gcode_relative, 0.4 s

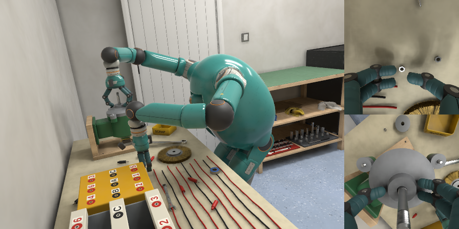R 539 9 1004, 0 0 -100, -88 48 0, 52, tips 0 -35 133, 12 34 134, -12 34 134. L 498 308 813, 1 0 -100, 0 -100 0, 17, tips 0 17 129, 12 -16 130, -12 -17 130. Base. Camera 578 1176 1282, -23 -93 -29, -96 27 -12

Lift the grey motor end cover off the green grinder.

T1 G91 G1 X0.2 Y0.1 Z-4.2 A0.0 B0.0 C0.0 S39.8
T1 M100 (thumb) 0.0 8.0 0.2
T1 M100 (index) 0.0 -4.6 0.4
T1 M100 (middle) 0.0 -4.7 0.7
T2 G91 G1 X0.0 Y0.0 Z0.0 A0.0 B0.0 C0.0 S16.7
